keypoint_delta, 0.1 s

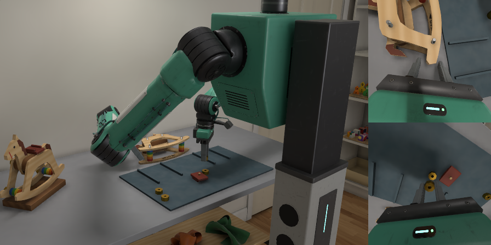R 90 597 1430, 1 100 0, -24 0 -97, 25. L -177 631 1521, 51 83 21, 37 0 -93, 45. Base. Camera 673, 1 31 95, 100 -2 0

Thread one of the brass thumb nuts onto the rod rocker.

R460487554499501492500501511 L511517503499501502499501502 B500500500
